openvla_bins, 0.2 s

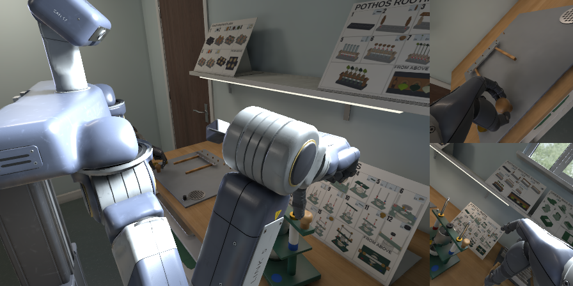R 167 68 444, 28 69 67, 60 -67 44, 96, tips 15 -12 123, 24 105 124, 7 106 126, -10 40 66, -21 39 60. L -310 129 1454, 6 93 36, -94 17 -29, 27, tips 15 -27 124, 23 -69 125, 6 -69 125, -10 -40 63, -21 -39 57. Base. Camera 675, -6 -93 -37

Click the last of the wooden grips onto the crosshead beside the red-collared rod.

128 128 128 128 128 128 255 128 128 128 128 128 128 128 128 128 128 128 128 128 128 128 127 123 126 128 128 128 32 128 128 128 128 129 127 128 129 128 128 128 127 128 128 128 128 128 128
